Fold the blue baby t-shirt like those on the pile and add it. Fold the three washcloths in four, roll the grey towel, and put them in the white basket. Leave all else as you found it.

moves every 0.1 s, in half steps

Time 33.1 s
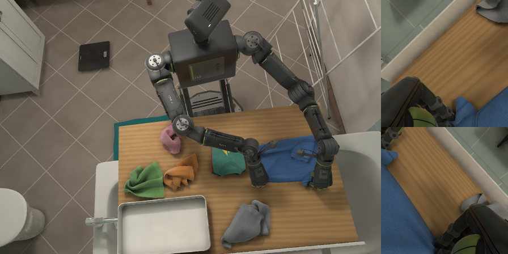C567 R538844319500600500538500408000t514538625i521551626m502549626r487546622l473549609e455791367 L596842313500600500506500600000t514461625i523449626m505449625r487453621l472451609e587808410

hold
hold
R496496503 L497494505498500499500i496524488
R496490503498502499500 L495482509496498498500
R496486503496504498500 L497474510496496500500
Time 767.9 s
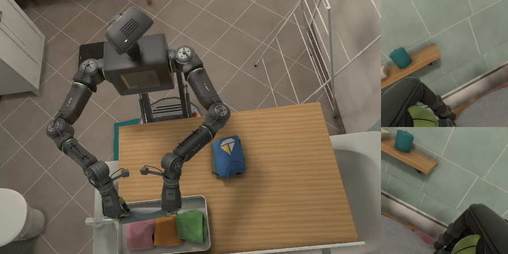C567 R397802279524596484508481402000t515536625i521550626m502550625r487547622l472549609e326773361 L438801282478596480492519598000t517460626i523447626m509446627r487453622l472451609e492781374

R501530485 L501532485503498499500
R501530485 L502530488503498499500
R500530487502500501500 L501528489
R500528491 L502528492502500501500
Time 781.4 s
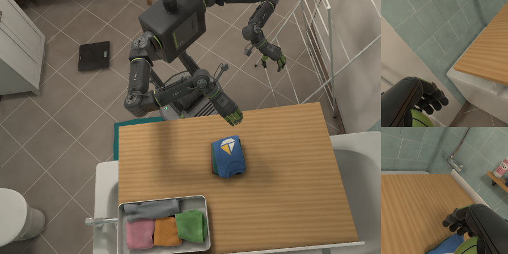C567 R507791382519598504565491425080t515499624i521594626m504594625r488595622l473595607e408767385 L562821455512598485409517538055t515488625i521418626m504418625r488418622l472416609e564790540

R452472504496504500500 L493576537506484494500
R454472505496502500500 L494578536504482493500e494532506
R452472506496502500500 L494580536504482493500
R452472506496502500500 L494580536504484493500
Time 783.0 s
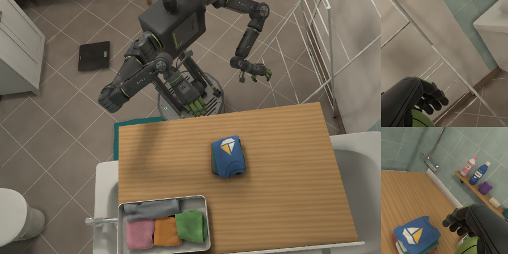C567 R472770383520598492558481421080t515499624i521594626m504594625r488595622l473595607e382764390 L560893479525597500403525502055t515488625i521418626m504418625r488418622l472416609e553822543

R469482503497502501500 L497572519500494500500
R480488503 L499542511500496500500
R494494503 L500512504
hold
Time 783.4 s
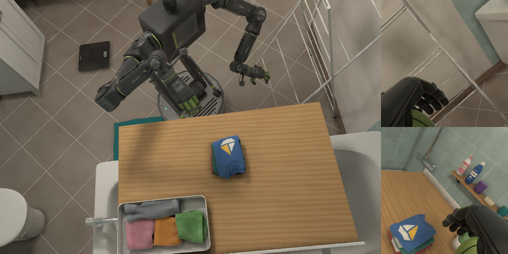C567 R467768384519598490558481421080t515499624i521594626m504594625r488595622l473595607e379764391 L560904482525597501403525499055t515488625i521418626m504418625r488418622l472416609e550827542

hold
hold
hold
L502498501
R501498503
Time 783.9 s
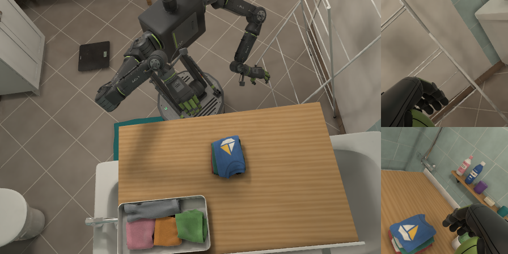C567 R467768384519598490558481421080t515499624i521594626m504594625r488595622l473595607e379764391 L560904482525597501403525499055t515488625i521418626m504418625r488418622l472416609e550827542

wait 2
R499498502
R499498502498500499500
R499502502 L500502500
R499510502e497510501 L500510500e501510498
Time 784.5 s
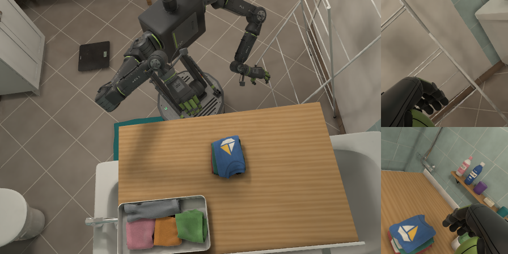C567 R468768383520597490558480421080t515499624i521594626m504594625r488595622l473595607e379764391 L561904482525597501403525499055t515488625i521418626m504418625r488418622l472416609e550827542

R499520502e499522502 L499522502e502524501
R498532504e502534501 L499532502e502536501
R500540504e500542500 L499542502e500542500
R499550502e497546501 L499550502e496546498
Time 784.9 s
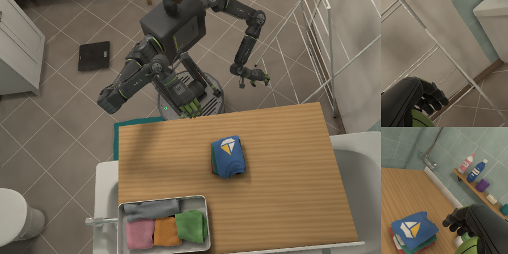C567 R468776384520598490558480421080t515499624i521594626m504594625r488595622l473595607e379771391 L561911482525597501403525499055t515488625i521418626m504418625r488418622l472416609e550834542

R499548502e497546501 L499548502e496546498
R499542502e500542500 L500542500e500542500
R501538503e500540500 L500538500e502540501
R501536503e500540500 L501538503e501540503
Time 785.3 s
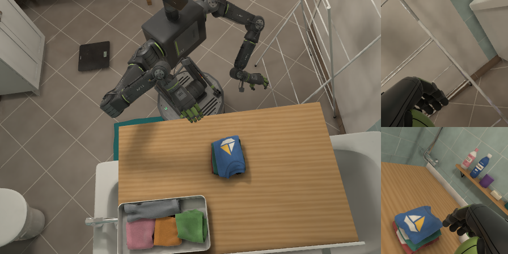C567 R468785383520598490558480421080t515499624i521594626m504594625r488595622l473595607e378781392 L560921481525597501403525499055t515488625i521418626m504418625r488418622l472416609e550844541

R498538504e501540498 L501538503e501540503
R498538504e500542500 L499540502e500540500
R499538502e500540500 L500540500e500540500
R502538501e500540500 L500538500e500540500
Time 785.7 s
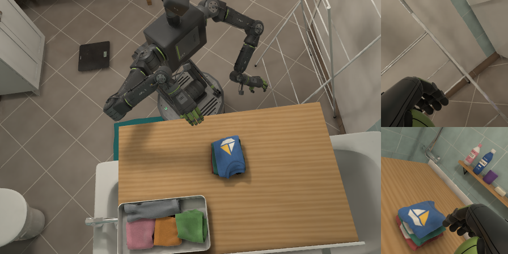C567 R467795384520598490558480421080t515499624i521594626m504594625r488595622l473595607e378790391 L560931482525597501403525499055t515488625i521418626m504418625r488418622l472416609e550853541

R502538501e500540500 L500538500e500540500
R499538502e500540500 L499538502e502540501
R499538502e500542500 L499538502e501540503
R499538502e501540498 L502538501e501540503
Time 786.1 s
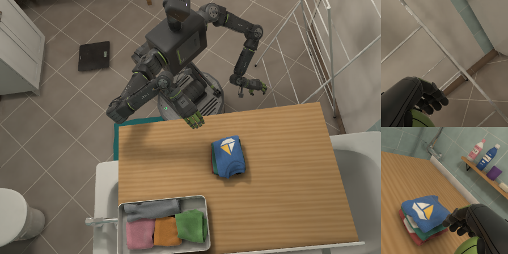C567 R468804384520597490558480421080t515499624i521594626m504594625r488595622l473595607e378799391 L560940482525597501403525499055t515488625i521418626m504418625r488418622l472416609e550862541

R501534503e503538499 L502534501e502538501
R501526503e504534500 L499526502e505534503
R499514502e504522500 L499516502e504522502
hold
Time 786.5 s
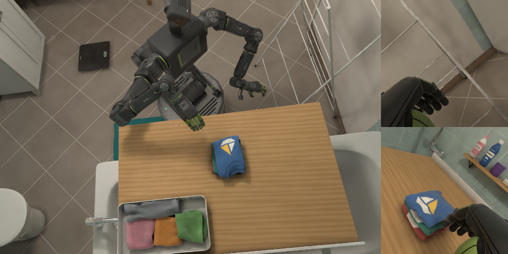C567 R467810384520598490558480421080t515499624i521594626m504594625r488595622l473595607e379806391 L560946482525597501403525499055t515488625i521418626m504418625r488418622l472416609e550869542

hold
hold
hold
hold
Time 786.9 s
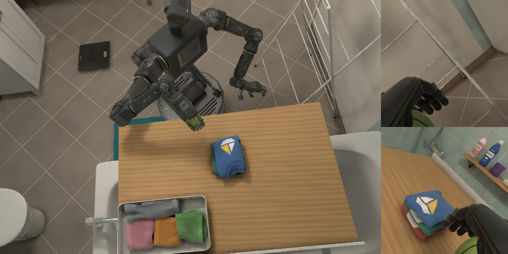C567 R467810384520598490558480421080t515499624i521594626m504594625r488595622l473595607e379806391 L560946482525597501403525499055t515488625i521418626m504418625r488418622l472416609e550869542

B501502500
B507508500
B516518500
B525528500
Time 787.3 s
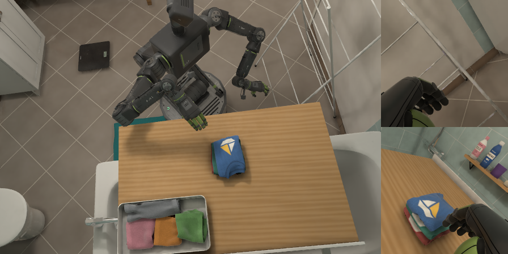C567 R473810384520597490558480421080t515499624i521594626m504594625r488595622l473595607e384806392 L567945482526597501403526499055t515488625i521418626m504418625r488418622l472416609e555869542

R513500500 B533536500
L504502500 B538542500
B540545500
B539544500
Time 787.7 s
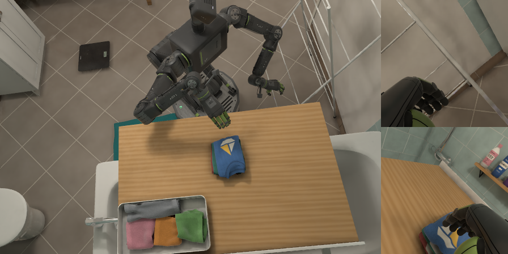C567 R496810385520598490558480421080t515499624i521594626m504594625r488595622l473595607e408806393 L589946483525597501403525499055t515488625i521418626m504418625r488418622l472416609e579869543

B537541500
B532537500
B526529500
B518520499
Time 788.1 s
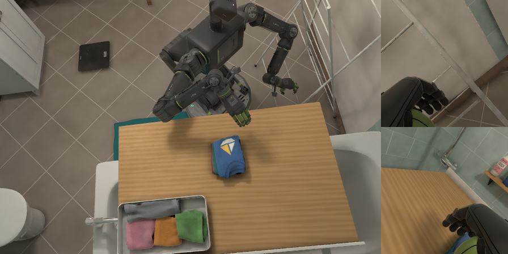C567 R521810387519598490558480421080t515499624i521594626m504594625r488595622l473595607e430806394 L613946485525597501403525499055t515488625i521418626m504418625r488418622l472416609e601869545

B508509500
hold
hold
hold
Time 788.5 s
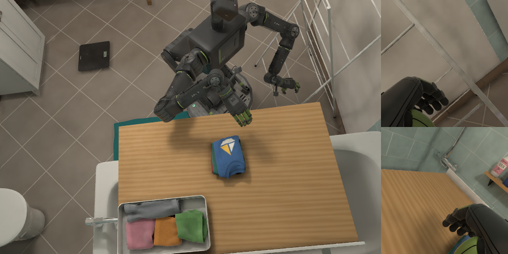C567 R520810387520597490558480421080t515499624i521594626m504594625r488595622l473595607e432806394 L613946485525597501403525499055t515488625i521418626m504418625r488418622l472416609e604869545

hold
hold
hold
hold
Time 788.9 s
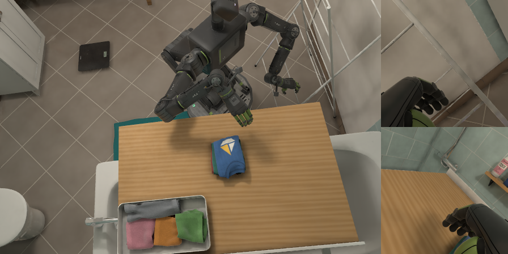C567 R521810386520598490558480421080t515499624i521594626m504594625r488595622l473595607e433806394 L614946485525597501403525499055t515488625i521418626m504418625r488418622l472416609e604869545

L511508501500496500500
L521518502500494500500
L524522502500492500500
L524522502500492500500
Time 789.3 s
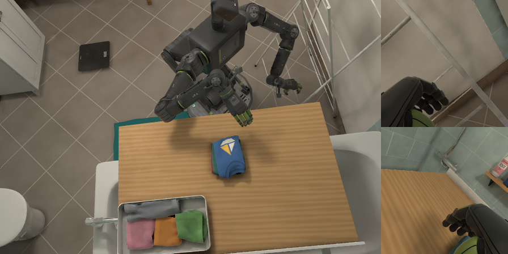C567 R521810387520598490558480421080t515499624i521594626m504594625r488595622l473595607e433806394 L618950485525597502403525494055t515488625i521418626m504418625r488418622l472416609e603870544

L523522503500492500500
L523522503499494502500
L521522502499494502500
L520522502498492499500
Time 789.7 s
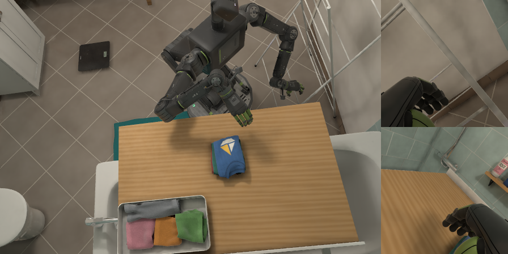C567 R521810387520597490558480421080t515499624i521594626m504594625r488595622l473595607e433806394 L623955485524597503404524489055t515488625i521418626m504418625r488418622l472416609e602872543

L517522502
L513522500
L511524501
L508524502
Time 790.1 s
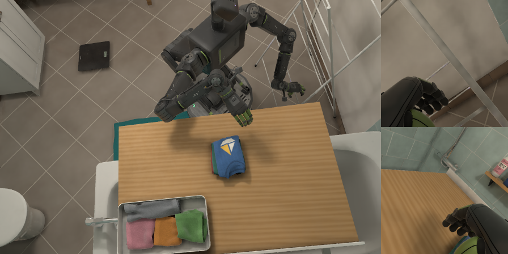C567 R521810386520597490558480421080t515499624i521594626m504594625r488595622l473595607e433806394 L626961486525597503404525487055t515488625i521418626m504418625r488418622l472416609e600874541

L508524502e495506488
L506524501
L507526499
L506528501
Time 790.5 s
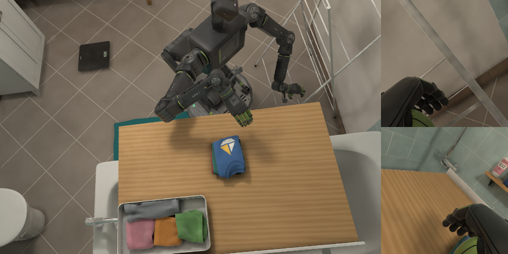C567 R521810386520598490558480421080t515499624i521594626m504594625r488595622l473595607e433806394 L628967486525597503404525488055t515488625i521418626m504418625r488418622l472416609e598876538

L508528502
L508526502
L504516500
hold
